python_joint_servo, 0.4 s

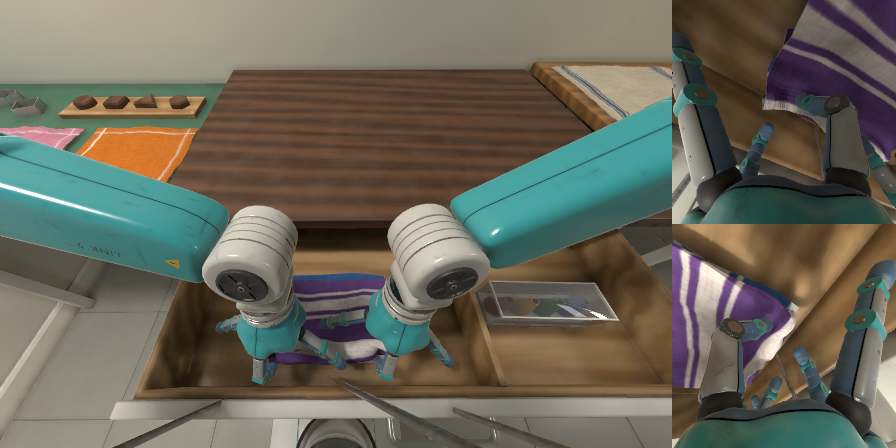R joints 53 23 -105 100 61 -57 -68, 186 -75 766, -26 8 -96, -93 26 27, 37, tips 0 -26 123, 93 0 111, 0 25 123, -96 0 108. L joints 47 21 -98 98 -120 72 78, 184 86 766, -27 7 -96, 93 -25 -27, 38, tips 0 26 123, 96 0 108, 0 -26 123, -96 0 108. Torso joints 576. Base. Head -1 56. Camera 147 -1 1158, 56 -1 -83, -1 -100 0
right.servo_j([0.926, 0.395, -1.835, 1.744, 1.073, -1.000, -1.188])
right.gripper.move(0.037)
right.move_thumb(0.000, -0.026, 0.123)
right.move_index(0.093, 0.000, 0.111)
right.move_middle(0.000, 0.025, 0.123)
right.move_ring(-0.096, 0.000, 0.108)
left.servo_j([0.827, 0.360, -1.714, 1.703, -2.091, 1.257, 1.369])
left.gripper.move(0.038)
left.move_thumb(0.000, 0.026, 0.123)
left.move_index(0.096, 0.000, 0.108)
left.move_middle(0.000, -0.026, 0.123)
left.move_ring(-0.096, 0.000, 0.108)
torso.move(0.576)
base.move(0.000, 0.000, 0.000)
head.move(-0.011, 0.974)

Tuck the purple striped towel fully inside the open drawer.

right.servo_j([0.889, 0.361, -1.847, 1.643, 1.087, -0.957, -1.249])
right.gripper.move(0.038)
right.move_index(0.096, 0.000, 0.108)
right.move_middle(0.000, 0.026, 0.123)
left.servo_j([0.796, 0.327, -1.728, 1.607, -2.098, 1.218, 1.322])
left.move_index(0.096, 0.000, 0.109)
